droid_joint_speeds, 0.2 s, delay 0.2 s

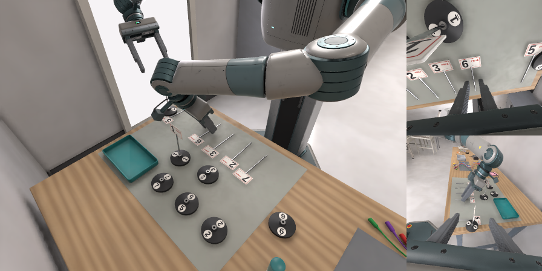R joints 79 74 -80 115 -55 48 -49, 553 -248 158, 21 78 -58, 97 -26 0, 82. L joints 88 10 -99 76 -66 93 -119, 546 2 23, -47 3 -88, -6 -100 0, 26. Torso joints 670. Camera 937 405 524, -48 -54 -69, -72 70 -4

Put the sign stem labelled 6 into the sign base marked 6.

[0.00, 0.00, 0.00, -0.01, 0.00, 0.00, 0.00, 0.36, -0.03, -0.01, -0.01, -0.01, -0.02, -0.02, -0.01, 0.80, 0.000]
